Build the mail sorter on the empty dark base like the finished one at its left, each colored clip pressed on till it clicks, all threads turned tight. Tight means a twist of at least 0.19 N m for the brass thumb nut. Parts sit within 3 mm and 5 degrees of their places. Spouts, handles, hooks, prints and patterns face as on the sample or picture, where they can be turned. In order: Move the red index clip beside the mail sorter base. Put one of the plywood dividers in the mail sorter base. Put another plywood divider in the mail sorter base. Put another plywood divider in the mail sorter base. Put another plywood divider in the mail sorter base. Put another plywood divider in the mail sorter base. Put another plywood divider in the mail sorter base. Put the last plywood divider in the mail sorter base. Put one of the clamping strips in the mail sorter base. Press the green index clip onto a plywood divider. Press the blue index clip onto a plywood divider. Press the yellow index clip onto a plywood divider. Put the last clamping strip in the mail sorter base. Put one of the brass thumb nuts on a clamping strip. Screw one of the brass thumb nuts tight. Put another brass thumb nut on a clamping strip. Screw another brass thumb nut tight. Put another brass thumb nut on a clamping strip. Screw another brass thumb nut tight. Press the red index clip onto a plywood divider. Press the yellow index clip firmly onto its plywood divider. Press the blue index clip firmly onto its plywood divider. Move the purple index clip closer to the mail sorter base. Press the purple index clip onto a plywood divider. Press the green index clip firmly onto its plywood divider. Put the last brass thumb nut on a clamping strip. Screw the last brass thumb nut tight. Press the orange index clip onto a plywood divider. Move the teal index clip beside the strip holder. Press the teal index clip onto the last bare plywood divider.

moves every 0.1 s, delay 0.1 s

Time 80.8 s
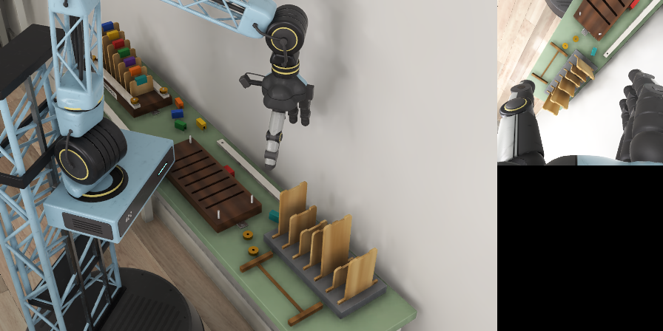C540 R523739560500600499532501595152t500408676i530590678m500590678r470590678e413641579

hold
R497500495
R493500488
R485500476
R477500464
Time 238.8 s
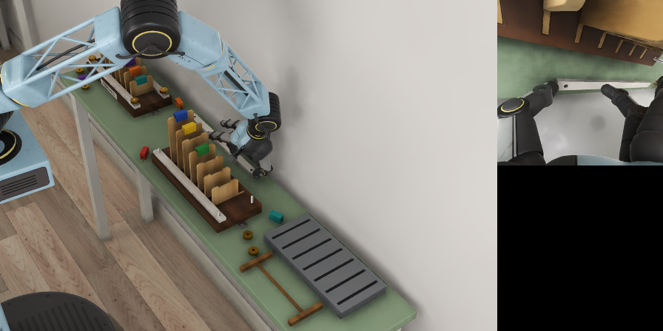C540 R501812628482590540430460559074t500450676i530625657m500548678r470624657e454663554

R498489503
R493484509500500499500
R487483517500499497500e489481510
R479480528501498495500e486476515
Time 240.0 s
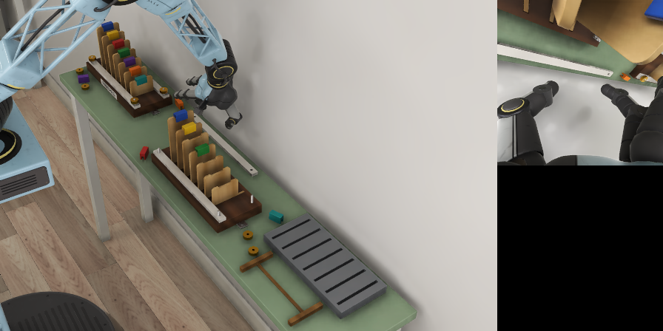C540 R476788661494591542418472551074t500450676i530625657m500548678r470624657e434638572

R470498549501498495500e486493541
R474513550500498497500
R480525547
R485533543
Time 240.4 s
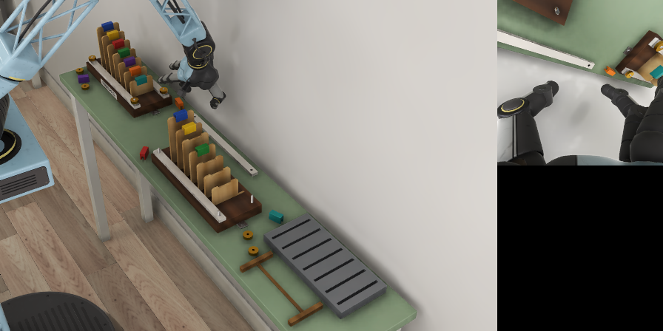C540 R466788678498591542416476548074t500450676i530625657m500548678r470624657e431637585

R487534540
R488530534501500499500
R491524526
R495518515
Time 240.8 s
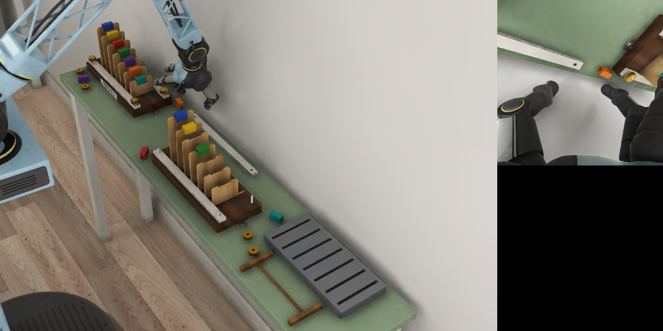C540 R460801695497591542416475548074t500450676i530625657m500548678r470624657e435646602

R498514506
R499508501
R499503500
hold
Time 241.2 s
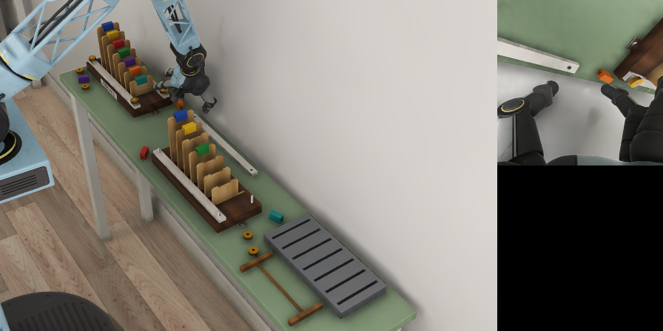C540 R459807699498590543416476548074t500450676i530625657m500548678r470624657e437651607

R500500499
hold
hold
R500506500
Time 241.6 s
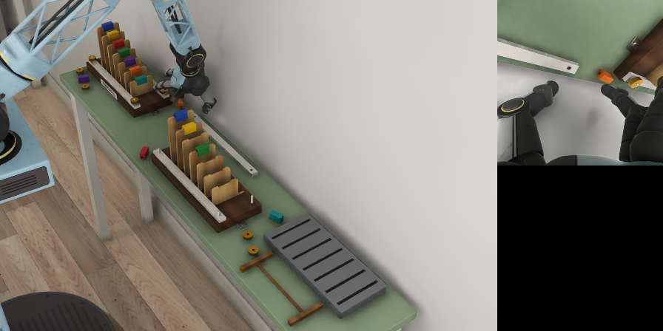C540 R458807699498590543416476548074t500450676i530625657m500548678r470624657e437651607

R501513500
R501518499499500500500
R500517499
R499510500
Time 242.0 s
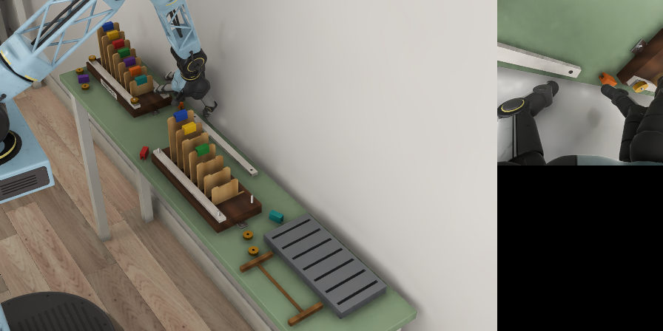C540 R459813699498591542415476548074t500450676i530625657m500548678r470624657e439655609

hold
Rt500499500
hold
R499501499
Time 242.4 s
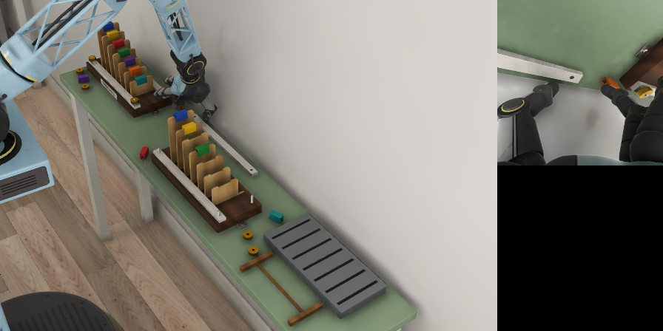C540 R459814699498591542415476548074t500450676i530625657m500548678r470624657e439655609

R495501496
R489501492t500499500
R482501488
R479501485t500499500
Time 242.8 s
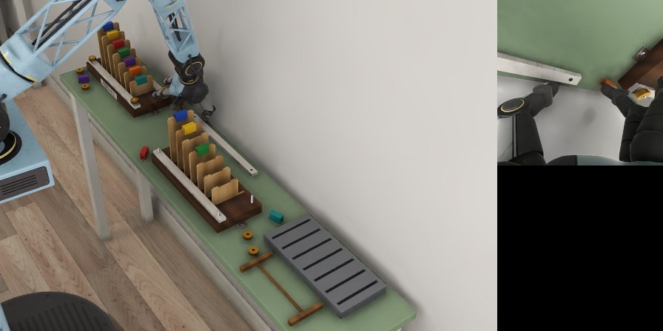C540 R457814698499591542415477548074t500450676i530625657m500548678r470624657e439655609

R480501486
R484501489t500499500
R490501494
hold
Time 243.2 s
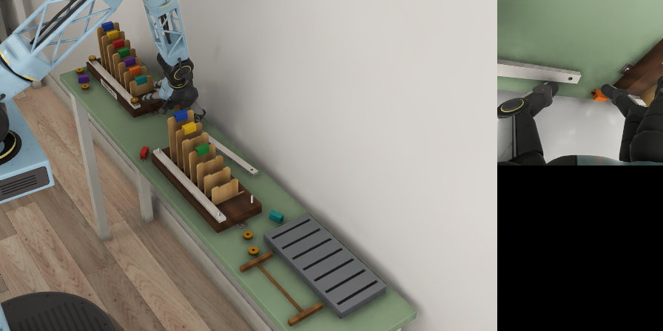C540 R449814692499591542415477548075t500449676i530625657m500548678r470624657e438652606

hold
hold
R500495499t500503498m500496497
R501490497t500507493m500493491
R507490491499497500500t500510488m500490487
